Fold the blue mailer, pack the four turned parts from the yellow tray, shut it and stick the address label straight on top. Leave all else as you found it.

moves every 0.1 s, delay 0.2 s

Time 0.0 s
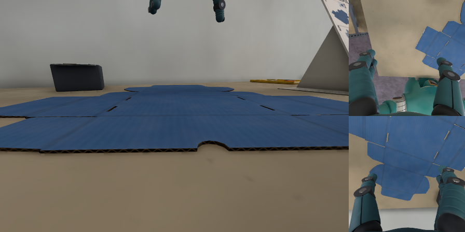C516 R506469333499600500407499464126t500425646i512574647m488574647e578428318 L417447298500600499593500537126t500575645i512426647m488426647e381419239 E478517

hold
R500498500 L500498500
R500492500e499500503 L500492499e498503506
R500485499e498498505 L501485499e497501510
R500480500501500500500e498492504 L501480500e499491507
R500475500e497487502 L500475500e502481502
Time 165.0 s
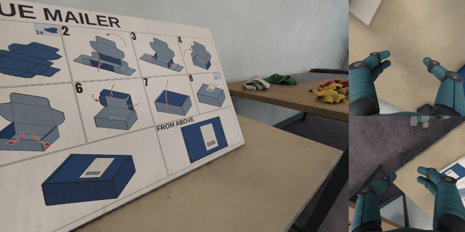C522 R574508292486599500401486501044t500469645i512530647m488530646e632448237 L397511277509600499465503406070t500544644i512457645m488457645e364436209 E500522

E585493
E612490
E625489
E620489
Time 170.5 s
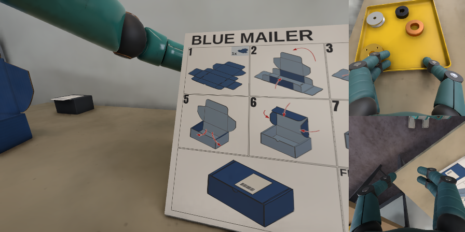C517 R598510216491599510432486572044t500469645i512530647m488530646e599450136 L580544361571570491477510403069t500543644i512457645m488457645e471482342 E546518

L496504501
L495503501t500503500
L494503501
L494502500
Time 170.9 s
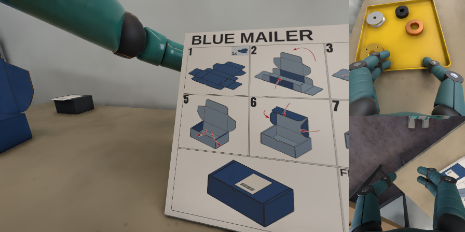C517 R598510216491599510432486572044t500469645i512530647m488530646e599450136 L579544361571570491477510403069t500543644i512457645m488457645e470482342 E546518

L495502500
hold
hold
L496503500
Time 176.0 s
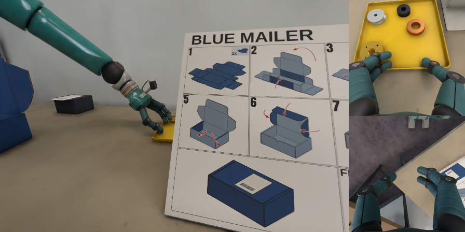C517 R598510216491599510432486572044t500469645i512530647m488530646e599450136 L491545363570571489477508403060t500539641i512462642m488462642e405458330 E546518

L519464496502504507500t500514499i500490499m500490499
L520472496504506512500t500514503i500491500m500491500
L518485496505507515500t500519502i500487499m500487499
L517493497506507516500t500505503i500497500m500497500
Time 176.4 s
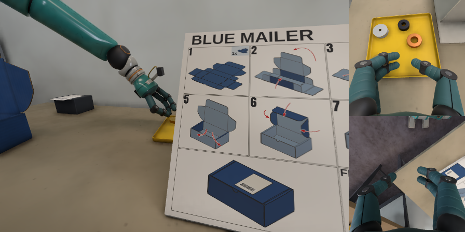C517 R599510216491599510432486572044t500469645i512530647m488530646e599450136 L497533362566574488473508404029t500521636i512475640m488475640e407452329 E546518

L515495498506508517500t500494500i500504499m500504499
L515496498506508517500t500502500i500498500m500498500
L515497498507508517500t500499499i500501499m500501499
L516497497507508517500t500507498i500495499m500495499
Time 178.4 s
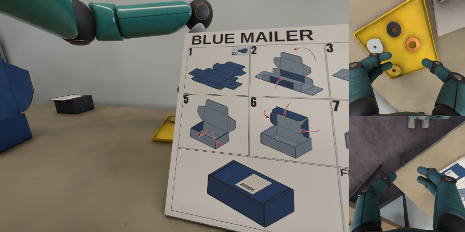C517 R598510216491599510432486572044t500469645i512530647m488530646e599450136 L515526356500600500438500422060t500539638i512462639m488462638e441474344 E546518

L499542490t500497500i500502500m500502500
L499531493t500494499i500505499m500505499
L499520497t500492498i500507499m500506499
L500512500t500503499i500498499m500498499
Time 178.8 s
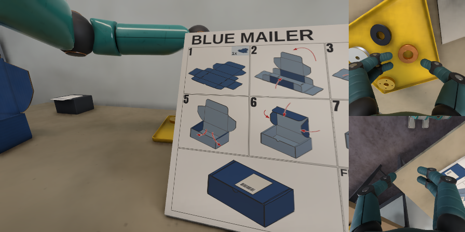C517 R598510216491599510432486572044t500469645i512530647m488530646e599450136 L514543352500600500438500422054t500536635i512464637m488464637e440482343 E546518

L500508500t500506500
L500505500t500507501m500495500
Lt500506502i500494501m500496501
Lt500505501m500496501
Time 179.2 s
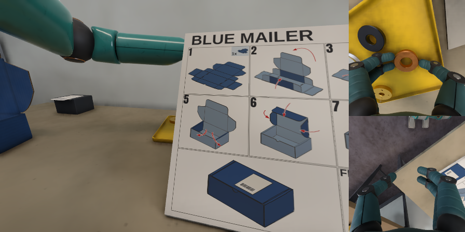C517 R598510216491599510432486572044t500469645i512530647m488530646e599450136 L514549351500600500438501422049t500533633i512468635m488467635e439484343 E546518

Li500495501m500496501
L499505500t500500499i500502497m500502496
L499506500t500494497i500504496m500504496
L499508500t500494497i500505496m500505496
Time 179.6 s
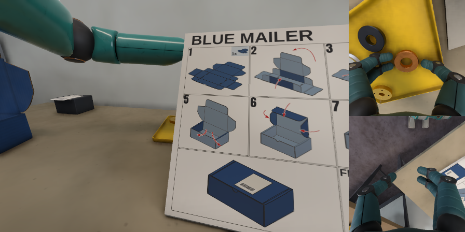C517 R598510216491599510432486572044t500469645i512530647m488530646e599450136 L514549351501600500438501422054t500536633i512465635m488465635e439485343 E546518

L500507501i500505498m500505498
L500507501i500505500m500499500
Lt500504504
Lt500502503i500500501m500500501
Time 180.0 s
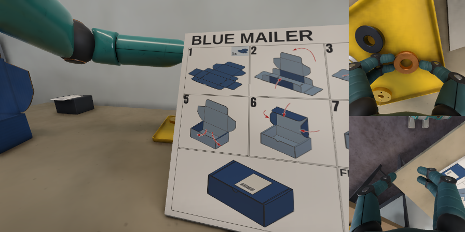C517 R598510216491599510432486572044t500469645i512530647m488530646e599450136 L514550351500600500438500422045t500532629i512470630m488470630e440485343 E546518

Lt500498502i500501500m500503500
Lt500494500i500504499m500506499
Lt500492499i500506498m500508498
hold
Lt500492497i500507498m500508498
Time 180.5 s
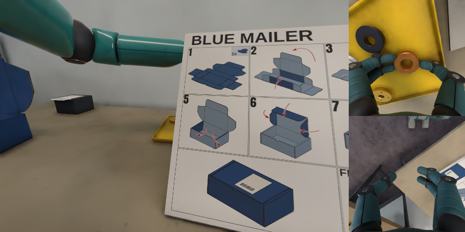C517 R598510216491599510432486572044t500469645i512530647m488530646e599450136 L514550351500600500438500422044t500532629i512471630m488470630e440485343 E546518

Li500507499e499508498
Lt500492498e499517496
Le500522495
Le501524494
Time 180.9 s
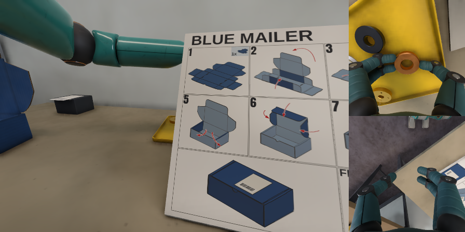C517 R598510216491599510432486572044t500469645i512530647m488530646e599450136 L514550351500600500438500422042t500531628i512473629m488472630e440486343 E546518

Le502525493
L500505499e503526492
L499502499e503519493
L499496499e502507497
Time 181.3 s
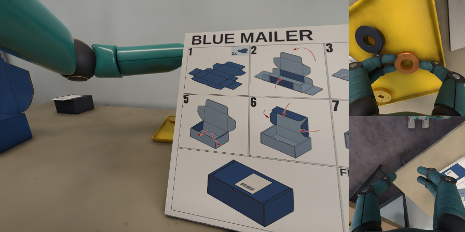C517 R598509216491599510432486572044t500469645i512530647m488530646e599450136 L514550351501600500438500422042t500531629i512473629m488472630e440495340 E546518

L495484501500502501500
L486468503500505500500e487477506
L472468505500509500500e471465505
L457483507500513500500
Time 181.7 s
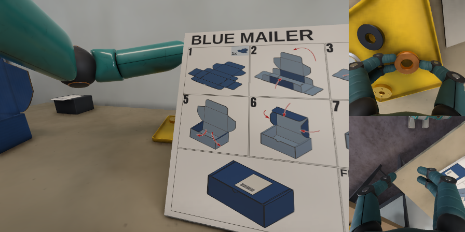C517 R598510216491599510432486572044t500469645i512530647m488530646e599450136 L512546351500600500436500423042t500531629i512473630m488472630e440499339 E546518

L448495506499516501500
L446499503499517501500e450473486
L452498499500515500500e456471484
L461497493500511500500
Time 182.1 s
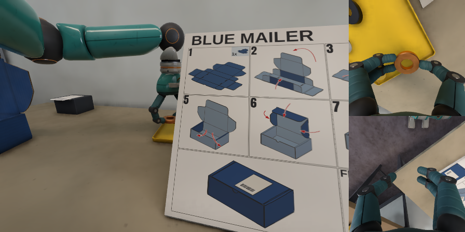C517 R598510216491599510432486572044t500469645i512530647m488530646e599450136 L494539354500600500422500437042t500531629i512473630m488472630e423485338 E546518

L468496491499509500500
L471497490499508501500
L476497490500506501500e486457486
L482498488499505500500e490471488
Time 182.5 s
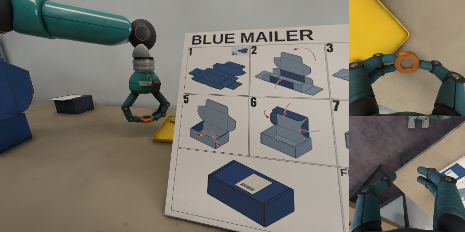C517 R598509216491599510432486572044t500469645i512530647m488530646e599450136 L477538352501600500413501451042t500531629i512473630m488472630e407471332 E546518

L486499487499505500500e486496489
L484498488499504501500e480515488
L483497489500504501500e479524487
Re500500500 L477496484500506500500e473529480
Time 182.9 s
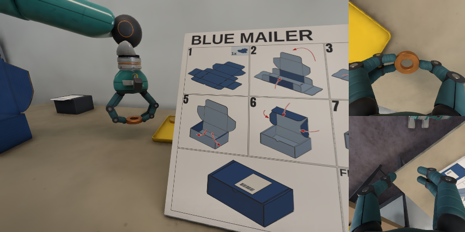C517 R598510216491599510432486572044t500469645i512530647m488530646e599450136 L469537347500600500409500458042t500531629i512473630m488472630e400460326 E546518

L466495476499509500500
L457493471499510501500
L454491471500510501500
L453489476500510501500
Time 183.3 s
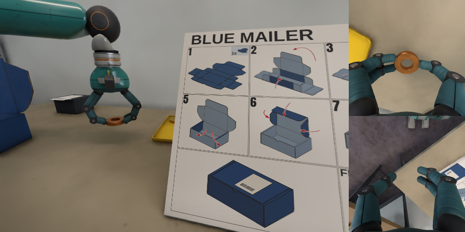C517 R598510216491599510432486572044t500469645i512530647m488530646e599450136 L456535339501600500405500468042t500531629i512473630m488472630e388473317 E546518

Re500500500 L451488481499510501500e471503447
L451486488499509501500e475490450
L450483494499508500500e481490453
L449482499499508500500e485483457
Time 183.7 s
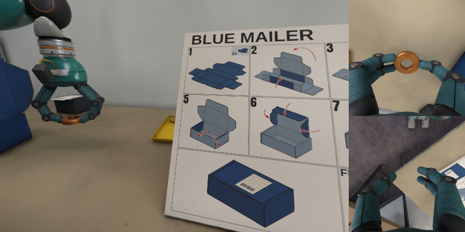C517 R598510216491599510432486572044t500469645i512530647m488530646e599450136 L435530330500600500402500482042t500531629i512473630m488472630e373481295 E546518

L449482500499507501500e489483462
L449484500500506501500
L448489497499505500500
L446493494
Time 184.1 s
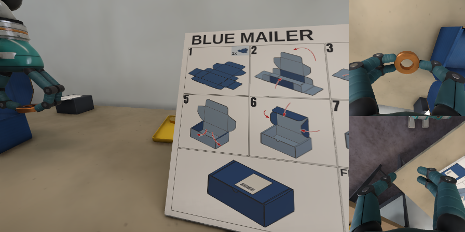C517 R598509216491599510432486572044t500469645i512530647m488530646e599449136 L413522329500600500400500493042t500531629i512473630m488472630e366474275 E546518

L447498491500502501500
L447500490
L447502489
L447502489
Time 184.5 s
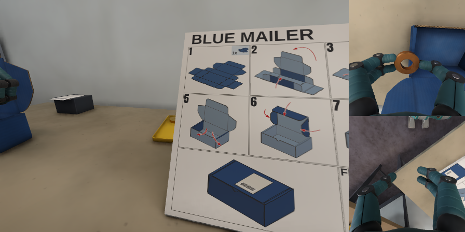C517 R598509216491599510432486572044t500469645i512530647m488530646e599450136 L389519327501600500400501498042t500531629i512473630m488472630e364475260 E546518

L447503489
L452512490
L460525491t500491497m500507499
L473538494e503521496
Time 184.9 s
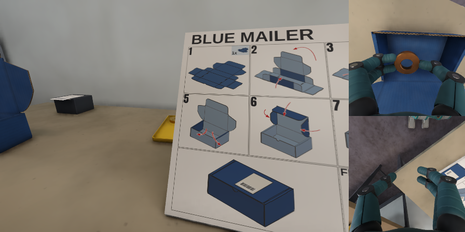C517 R598509216491599510432486572044t500469645i512530647m488530646e599450136 L366521322500600500400500498042t500531629i512473630m488472630e364475250 E546518

L488548497e505532499
L498547500e506531499
L501538500
L501527500
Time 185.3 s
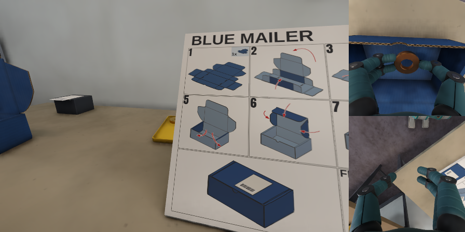C517 R598510216491599510432486572044t500469645i512530647m488530646e599450136 L356539320500600500400500498042t500531629i512473630m488472631e366484247 E546518

L500517500500500500500
L500509500
hold
hold
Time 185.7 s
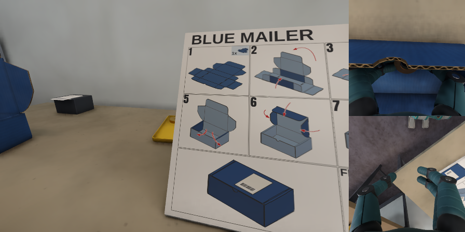C517 R598509216491599510432486572044t500469645i512530647m488530646e599450136 L356549320500600500400500498042t500531629i512473630m488472631e367490247 E546518

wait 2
L500501501t500494498i500505499m500505499
Lt500498500i500501500m500502500
Lt500501500i500499500m500499500
Lt500502500i500498500m500498500
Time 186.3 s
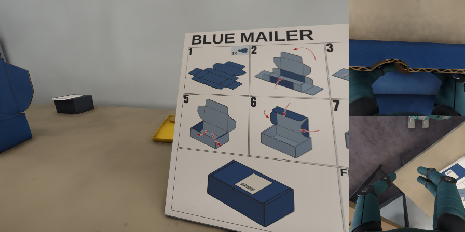C517 R598510216491599510432486572044t500469645i512530647m488530646e599450136 L356550320500600500400500498042t500531629i512473630m488472631e367491247 E546518

Lt500503501i500496500m500496501
Lt500503502i500494503m500495503
Lt500508509i500490510m500491511
Lt500510510i500491511m500490511
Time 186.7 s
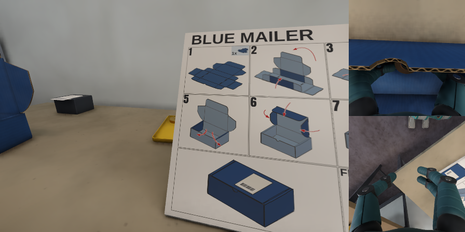C517 R598510216491599510432486572044t500469645i512530647m488530646e599450136 L356550321500600500400500498046t500534630i512471631m488470630e367491247 E546518

Lt500507508i500490510m500489510
Lt500504503i500486508m500485508
Li500484507m500483507
Lt500499497i500483505m500482505
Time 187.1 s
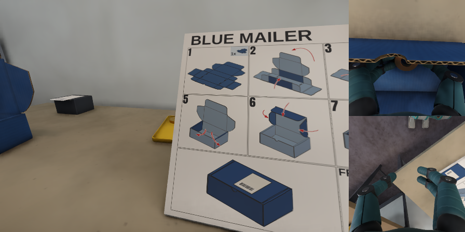C517 R598510216491599510432486572044t500469645i512530647m488530646e599450136 L356548321500600501400500498054t500539638i512468639m488468639e367490248 E546518

L502512499t500498498i500482504m500482504
Lt500499500i500482503m500482503
Li500482502m500482502
Lt500502502i500484501m500484501e505516499
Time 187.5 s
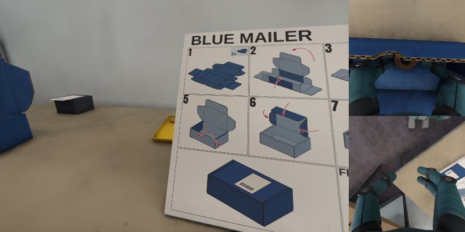C517 R598510216491599510432486572044t500469645i512530647m488530646e599450136 L356547321501600501400501498058t500539638i512464643m488464643e367490248 E546518

Lt500501501e507523500
Li500489500m500489500e508524500
L502511499i500492500m500492500
L502510499i500495500m500495500
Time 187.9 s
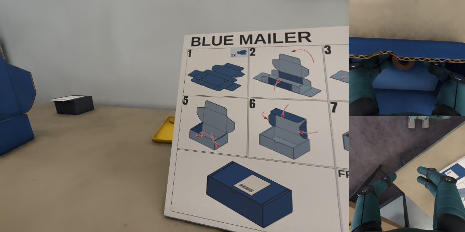C517 R598510216491599510432486572044t500469645i512530647m488530646e599450136 L356547321503600501400503498070t500541640i512455643m488455643e368494248 E546518

L502508499i500497500m500497500
L501503499i500499500m500499500
L501489499i500500501m500500501e496487497
L501472499i500501500m500501500e492473499
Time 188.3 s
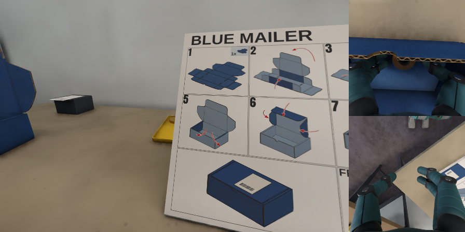C517 R598510216491599510432486572044t500469645i512530647m488530646e599450136 L356547321502600501400502498072t500542640i512453642m488453642e369496248 E546518

L501454500i500506499m500506499e491468501
L504445501i500507499m500507499e493471502
L519452505
L537465509e497492513
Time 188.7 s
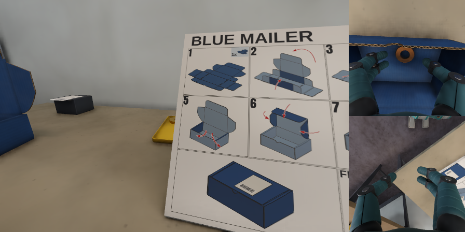C517 R598510216491599510432487572044t500469645i512530647m488530646e599450136 L357536320500600500400500498070t500541640i512454642m488454642e366488248 E546518

L550480512e498502518
L556493514e499507523
L558498515
L559500514
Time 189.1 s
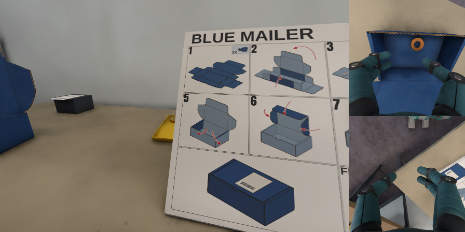C517 R598509216491599510432486572044t500469645i512530647m488530646e599450136 L371520324500600500400500498065t500541640i512459642m488459642e365482253 E546518

L558503512
L558507510
L558513506501499499500
L556520501
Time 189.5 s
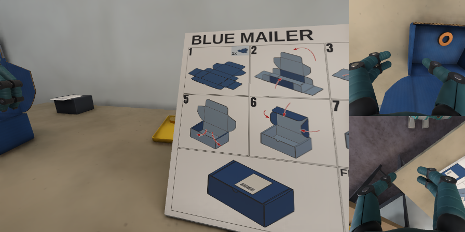C517 R598510216491599510432486572044t500469645i512530647m488530646e599450136 L396520329499600500400499498065t500541640i512459642m488459642e365484266 E546518

L554524498
L554525498
L555523502500501500500
L555520508
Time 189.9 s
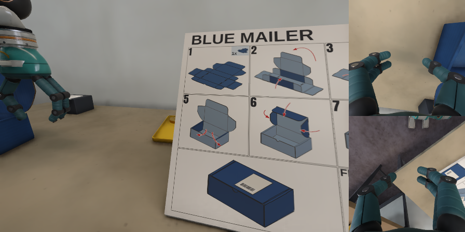C517 R598510216491599510432487572044t500469645i512530647m488530646e599450136 L421528330500600500400500497065t500541640i512459642m488459642e368486281 E546518

L554515517501502499500
L552510525501503499500
L551506530500503499500e538483554
L549503533500503499500
